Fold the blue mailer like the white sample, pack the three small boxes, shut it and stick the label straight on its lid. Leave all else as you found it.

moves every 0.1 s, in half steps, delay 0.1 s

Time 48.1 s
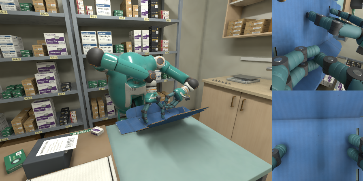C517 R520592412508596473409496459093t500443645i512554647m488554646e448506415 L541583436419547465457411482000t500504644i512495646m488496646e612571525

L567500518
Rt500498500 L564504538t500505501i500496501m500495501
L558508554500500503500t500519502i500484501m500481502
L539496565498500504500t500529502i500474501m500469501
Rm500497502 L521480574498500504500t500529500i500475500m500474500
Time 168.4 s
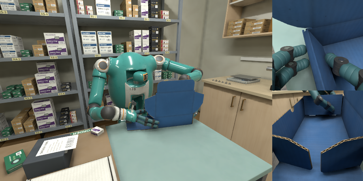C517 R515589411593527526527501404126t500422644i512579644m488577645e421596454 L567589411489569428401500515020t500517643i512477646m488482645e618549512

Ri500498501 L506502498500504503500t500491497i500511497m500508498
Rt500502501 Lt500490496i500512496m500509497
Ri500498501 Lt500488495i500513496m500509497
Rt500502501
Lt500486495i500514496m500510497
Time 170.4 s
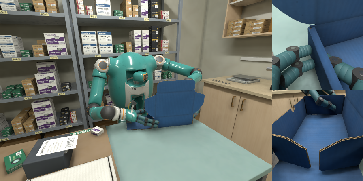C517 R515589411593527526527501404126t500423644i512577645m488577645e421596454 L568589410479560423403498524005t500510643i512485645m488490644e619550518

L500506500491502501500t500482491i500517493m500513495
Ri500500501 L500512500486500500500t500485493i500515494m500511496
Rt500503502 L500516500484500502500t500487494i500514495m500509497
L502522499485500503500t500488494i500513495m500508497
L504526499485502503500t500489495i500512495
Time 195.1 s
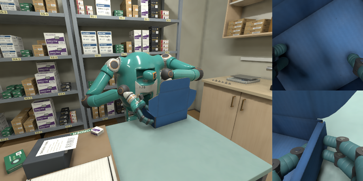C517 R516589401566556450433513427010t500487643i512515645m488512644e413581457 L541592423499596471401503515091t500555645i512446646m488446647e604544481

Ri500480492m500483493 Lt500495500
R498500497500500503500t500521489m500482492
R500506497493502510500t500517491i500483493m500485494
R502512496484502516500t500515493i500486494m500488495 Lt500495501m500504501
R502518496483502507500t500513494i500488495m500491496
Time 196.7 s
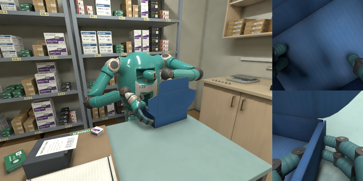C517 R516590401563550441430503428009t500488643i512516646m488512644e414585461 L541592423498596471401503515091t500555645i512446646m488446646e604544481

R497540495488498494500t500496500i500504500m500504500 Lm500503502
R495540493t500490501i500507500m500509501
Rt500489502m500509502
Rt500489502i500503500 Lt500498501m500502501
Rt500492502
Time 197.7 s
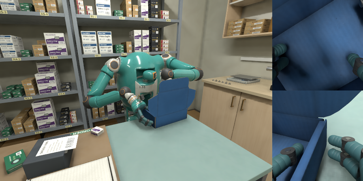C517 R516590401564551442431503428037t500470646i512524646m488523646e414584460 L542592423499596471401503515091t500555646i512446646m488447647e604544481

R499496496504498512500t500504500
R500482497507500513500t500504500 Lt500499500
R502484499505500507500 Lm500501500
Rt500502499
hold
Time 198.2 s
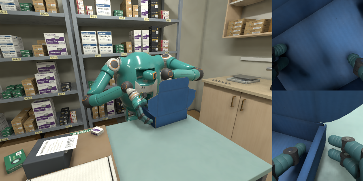C517 R516588401558561446431501428033t500474646i512524646m488523646e416579452 L542592423499596471401503515092t500555645i512446646m488447647e604544481

Lm500499500
hold
Lt500499501
R500508500
R500510500
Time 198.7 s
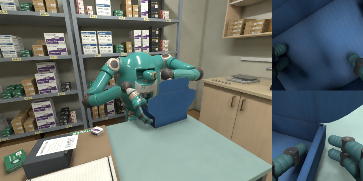C517 R516587401558561446431501428031t500475645i512524646m488523646e416579453 L542592423499596471401503515092t500555645i512446646m488447646e604544481

hold
Lm500499501
R502504499
Lm500498501
R501494504505504504500
R498472514512518513500
R492452520527528513500t500493500i500507500m500508500e561482451
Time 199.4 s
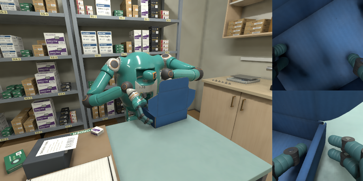C517 R516587402557562446430501428031t500475645i512524646m488523646e417579452 L541592423499596471401503515092t500555646i512446646m488447647e604544481

R485444520545524497500t500492500i500508500e546482462 Lm500498500
R476448515559516482500m500507500e521484478
R466452504563512475500e506488488
R462454498563510472500
R457460491562510473500e477478492 Lt500500501m500497500
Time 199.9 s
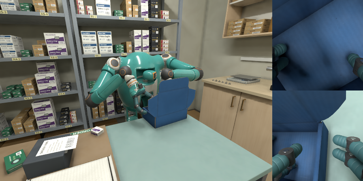C517 R511575407551578463420527447046t500468645i512531646m488531646e426575444 L541592423499596471401503515092t500555646i512446646m488447647e604544481

R455462485563512475500e471474494 Lt500501500
R453462482563512475500e473478497
R456462483562510473500e472476498
R463460480562512473500e484482494
R474456474562512473500
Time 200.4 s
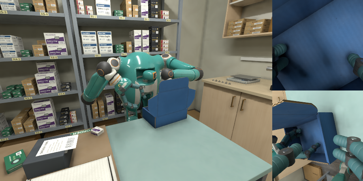C517 R499562404571571505430571490047t500467645i512532646m488531646e419569442 L542592423499596471401503515092t500555646i512446646m488447647e604544481

R492456469562510473500e507480483
R504454465562512473500e512478482 Lm500497500
R510456463562512473500
R516458464562512473500 Lm500496500
R517458466560512474500
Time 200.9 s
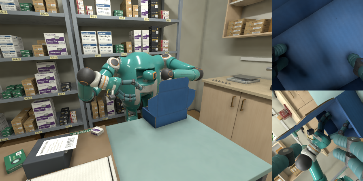C517 R496548396587539529452577543047t500467645i512532646m488531646e422564438 L542592423499596471401503515092t500555645i512446646m488446646e604544481

R513464471551510478500
R507482483528506487500
hold
hold
R502504499500500500500
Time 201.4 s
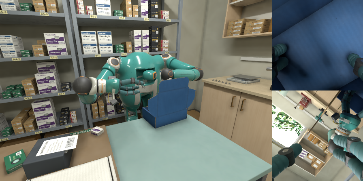C517 R499540391594514532467562571047t500467645i512532646m488531646e428565437 L542592423499596471401503515092t500555645i512446646m488446646e604544481

hold
R500502497 Lm500495500
R502500499
hold
hold
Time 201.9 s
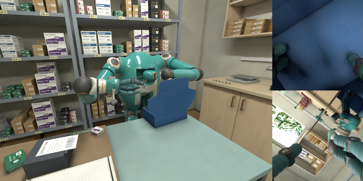C517 R499540391594514532467563571047t500467645i512532646m488531646e428565437 L541592423499596471401503515092t500555645i512446646m488446646e604544481

hold
R536506509
R572510518503502500500
R585514523
R584514524 Lt500502500
R584512524501500502500e543520501 Lm500495501
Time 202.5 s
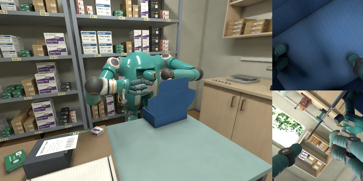C517 R512542395594514531467562572047t500467645i512532646m488531646e432568437 L541592423499596471401503515092t500555645i512446646m488446646e604544481

R575510522500500500500
R548512515487498495500 Lt500502501
R515510504469496491500
R499510498462496488500
R496508498461494486500
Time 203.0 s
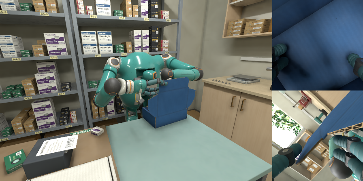C517 R527544400594514531468570563047t500467645i512532646m488531646e440572438 L541592423499596471401503515092t500555646i512446646m488446647e604544481

R496508498461494486500
R497508500461494486500 Lm500495499
R495508503455494485500
R493506510448494483500 Lt500502500
R491510511446494482500
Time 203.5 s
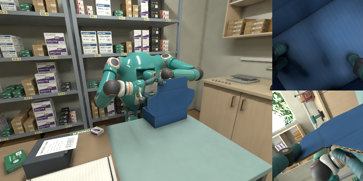C517 R525546400594514532477593529048t500467645i512532646m488531646e441574439 L542592423498596471401503515093t500555646i512446646m488444647e604544481

R491514511447494484500e503520515 Lm500497500
R491518509450494485500
R492522506455494485500 Lt500502499m500498500
R493526505459494488500t500502500
R494532502463496490500i500504501
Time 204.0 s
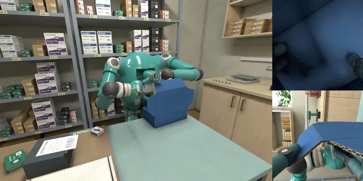C517 R523549405594513532492598483047t500466645i512528646m488531646e441579443 L542592423498596471401503515093t500556646i512446646m488444646e604544481

R497536500471498494500t500503500i500507501 Lm500499500
R499538498482498496500t500504500i500510501
R500538497t500505500i500511501 Lt500501501
R503536493501500502500t500506500i500512502 Lm500500501
R507532485515502507500i500511501
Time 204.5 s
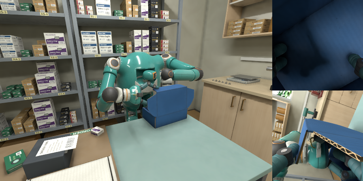C517 R522556406594513531499593463048t500464646i512527646m488531646e440583447 L542592423499596471401503515093t500556645i512446646m488444646e604544481

R509522481527502510500t500502499i500515500m500505500 Lt500501501
R504480492523502508500t500501499i500515499m500506500 Lm500501501
R492442503512502506500e497480482
R464446494504500502500i500504500
R437474481t500500499i500495500
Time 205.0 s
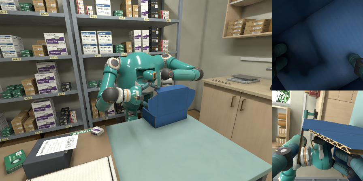C517 R522553405594514531493597477059t500464646i512544646m488536646e440581445 L542592423499596471401503515093t500556645i512446646m488445647e604544481

R421488473i500493500 Lt500500501m500501501
R420490471t500498500i500493500
R423490472 Lt500500501
R428492475
R457496484
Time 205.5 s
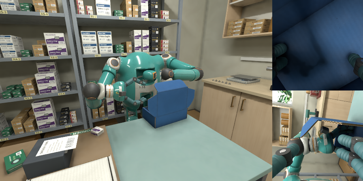C517 R502548398594514531493597478057t500463645i512538647m488537646e430576443 L542592423498596471401503515093t500556646i512446646m488445647e604544481

R485500493t500499500 Lt500499500m500502500
hold
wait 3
Lm500503501
R500500497
Lt500498500
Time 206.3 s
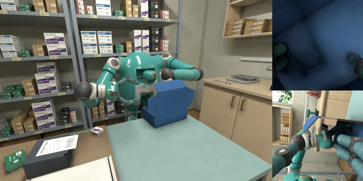C517 R497547397594514531493597478058t500462645i512537647m488537646e427574442 L542592423498596471401503515093t500556645i512446646m488445646e604544481

hold
Lm500504501
Lt500498501
R503508490501500502500t500505500i500495500m500495500
R510518476504500502500
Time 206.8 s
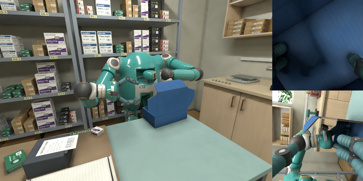C517 R497547396594514531493597478058t500462645i512537647m488537646e427573442 L542592423499596471401503515093t500556645i512446646m488445646e604544481

R514526465519504509500t500505500i500495500 Lm500505501
R515528462540506518500t500505500i500495500m500495500e516482481 Lt500497501
R513526463556508526500i500497500m500497500e515476480
R515526462561510527500t500512497i500490498m500491498
R514524461560512528500t500503500i500497500m500498500
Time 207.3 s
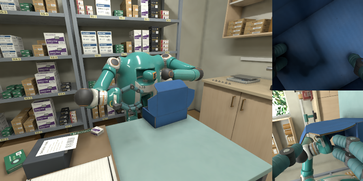C517 R500553388593518532478597511044t500469645i512530647m488530646e431569438 L542592423498596471401503515093t500556645i512446646m488445646e604544481

R515526462561510530500t500499500i500500501 Lm500506501
R513526463561510530500t500495502i500503501
R513528463560510528500t500497501 Lm500506502
R516526464560510528500 Lt500496501
R520526466559510527500
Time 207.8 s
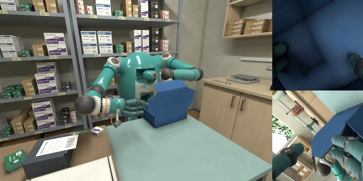C517 R503560379591523535460570558041t500470646i512529647m488528646e437558431 L542592423498596471401503515093t500556645i512446646m488445646e604544481

R523524471555510525500 Lm500507501
R526518484545508522500
R527514493538506519500
R528512497538506519500
R533510506538506519500 Lt500496501m500507501
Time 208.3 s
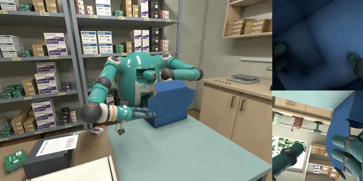C517 R510565374588525539455522587041t500470646i512529647m488528646e450544425 L542592423499596471401503515093t500556646i512446646m488445647e604544481

R540508511533506516500
R540508515519504509500 Lt500495501m500507501
R535504514
R520502508 Lm500508501
hold
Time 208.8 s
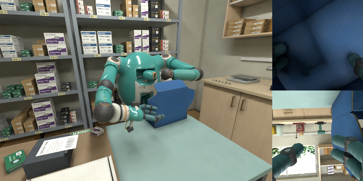C517 R519567377587526541457500590041t500470646i512529647m488528646e453549426 L542592423499596471401503515093t500556646i512446646m488445647e604544481

R499502498502500499500
R499502498
hold
hold
R482502513 Lt500494500
R467502529e446562524 Lm500509500
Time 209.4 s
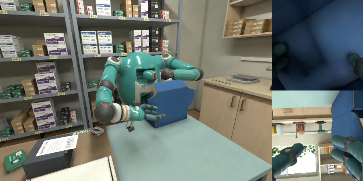C517 R519567377587526541457500590041t500470646i512529647m488528646e453549426 L542592423499596471401503515093t500556646i512446646m488445647e604544481

R464502538e445564530
R475500540e454552528 Lm500509501
R487502544500498500500m500502501e461546528 Lm500509501
R497502544m500503501 Lt500494501
R508500541m500504501
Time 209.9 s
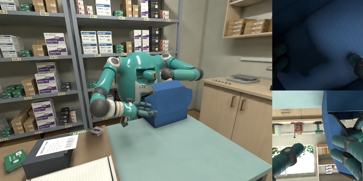C517 R512567387587526542457500590040t500470646i512529647m488526646e440564433 L542592423499596471401503515093t500556645i512446646m488446646e604544481

R517500537t500501500i500499500m500501500
R525500531t500504499i500497499m500498499
R533498526t500509498i500493499m500495500 Lt500494502m500509502
R537498520t500519494i500486496m500490498
R537498513t500521493i500484496m500488498
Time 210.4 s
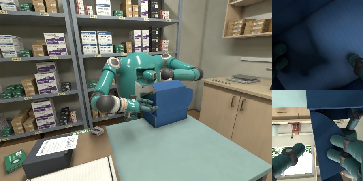C517 R516567397587526542457500590033t500474645i512526646m488520644e437571438 L542592423499596471401503515092t500555645i512446646m488445646e604544481

R533500506t500524490i500480494m500483495
R536498502t500518492i500485495m500482494
R534498496t500516494i500487496m500479492
R533500491t500513495i500488496m500481492
R533500484t500514495i500487496m500481492 Lt500497500
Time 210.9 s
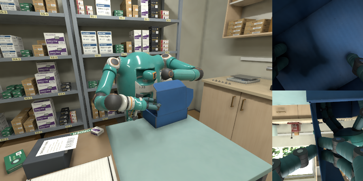C517 R524566398587526542456500590000t500493639i512508641m488511643e441571437 L542592423498596471401503515089t500553646i512446646m488447647e604544481

R529500479i500487495 Lt500499500
R520502486t500513495m500484493 Lt500502500m500505501
R510502493t500509496i500491496m500489495 Lt500503500m500504501
R498500501t500503499i500496499m500497499 Lt500505500m500502500
R488500504t500499500i500501500m500501500 Lt500506500
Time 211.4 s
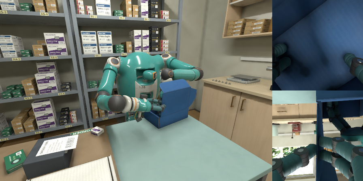C517 R528566395587526542456500590000t500492641i512509643m488509644e445568435 L542592423499596471401503515084t500549646i512446646m488450647e604544481

R481498504t500498500i500502500m500502500 Lt500507500m500500501
R473498500t500498499i500503499m500503499 Lt500507500m500499501
R455498485t500498499i500504500m500503499 Lt500508500m500497501
R441498473t500486501i500514502m500514500 Lt500509500m500496501
R435498468t500484503i500515503m500515502e483484493 Lm500495500
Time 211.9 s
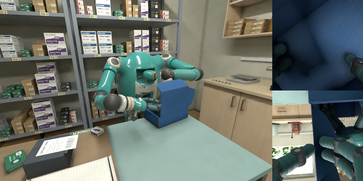C517 R521565395587526542456500590007t500488641i512511643m488513644e440569436 L542592423499596471401504515085t500551646i512446646m488451647e604544481

R435498468t500486503i500514503 Lt500510499m500494500
R437498467t500493502 Lt500510499m500493500
R441496469t500496501i500505501m500503501 Lt500511499m500492500
R464500481t500498501
R490500493 Lm500492500
